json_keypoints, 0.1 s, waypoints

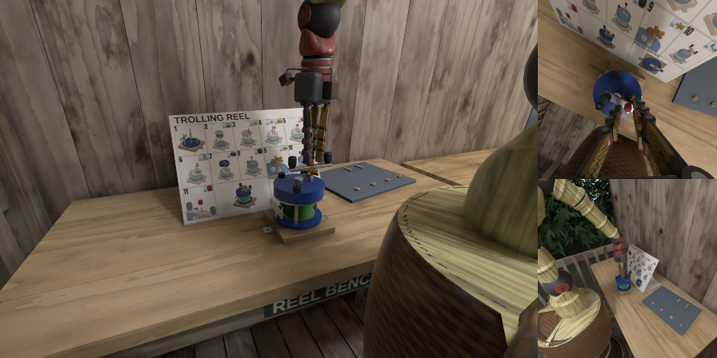R 424 5 188, 0 0 -100, 28 -96 0, 22. Camera 9 408 361, 77 -52 -38, -56 -83 -1
{"arm": {"points": [423.6, 4.4, 308.2, 418.2, 24.7, 188.2, 429.9, -15.6, 188.2]}}

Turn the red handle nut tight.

{"arm": {"points": [423.7, 4.4, 358.2, 412.7, 42.8, 238.2, 435.6, -33.7, 238.2]}}
